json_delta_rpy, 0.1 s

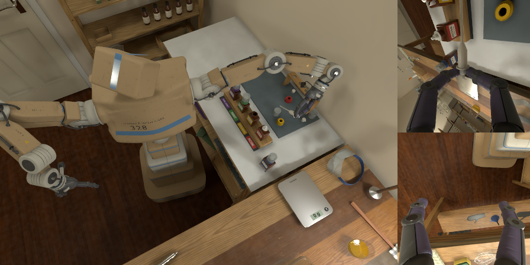R 301 -362 185, 0 0 -100, 0 100 0, 126, tips 0 -74 146, 0 74 147. L 206 686 198, 37 -54 -76, -4 80 -59, 8, tips 0 11 145, 0 -13 146. Base. Camera 617 96 1145, -42 10 -90, 25 97 -1

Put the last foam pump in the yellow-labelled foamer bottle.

{"left": {"position": {"x": -8.4, "y": -15.0, "z": 9.2}, "rotation": {"roll": -0.6, "pitch": -7.4, "yaw": -4.6}, "grip": 0.00}}
